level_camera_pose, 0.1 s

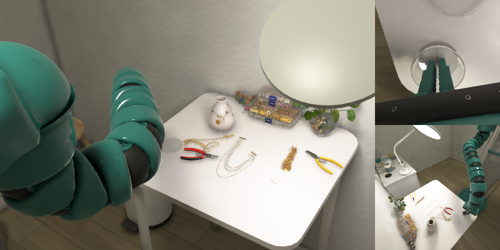R -204 802 1061, 0 100 0, 90 -1 -44, 7. Camera 819, -3 54 84, 100 6 0
R449701515500600500590499456007

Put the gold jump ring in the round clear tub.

R449701515500600500590499456014
